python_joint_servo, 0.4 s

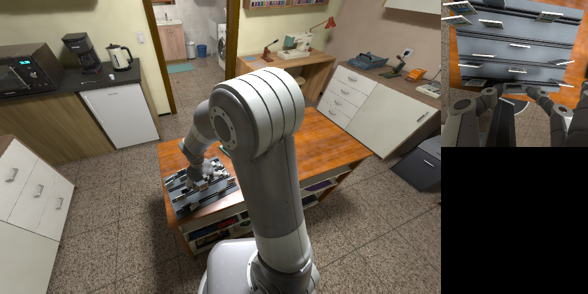R joints -34 20 -4 124 -14 41 85, 441 207 126, 3 -5 -100, 46 -88 6, 45, tips 0 -35 176, 30 126 156, 0 33 179, -30 126 156. Torso joints 763. Camera 19 151 832, 68 -5 -73, -7 -100 0
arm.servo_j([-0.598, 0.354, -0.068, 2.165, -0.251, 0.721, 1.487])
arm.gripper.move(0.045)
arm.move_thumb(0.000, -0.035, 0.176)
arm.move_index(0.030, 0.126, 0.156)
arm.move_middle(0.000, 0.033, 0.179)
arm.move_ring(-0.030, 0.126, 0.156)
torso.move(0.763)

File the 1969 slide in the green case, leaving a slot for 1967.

arm.servo_j([-0.462, 0.379, -0.082, 2.097, -0.243, 0.766, 1.282])
arm.gripper.move(0.031)
arm.move_thumb(0.000, -0.028, 0.175)
arm.move_middle(0.000, 0.023, 0.176)
